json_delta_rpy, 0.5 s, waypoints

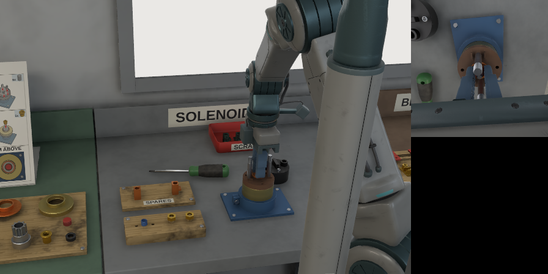R 487 123 97, 0 -1 -100, -99 -14 0, 14. Base. Camera -546 326 730, 88 -7 -47, -6 -100 3

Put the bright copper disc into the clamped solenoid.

{"arm": {"position": {"x": 0.1, "y": 0.1, "z": -2.1}, "grip": 0.26}}
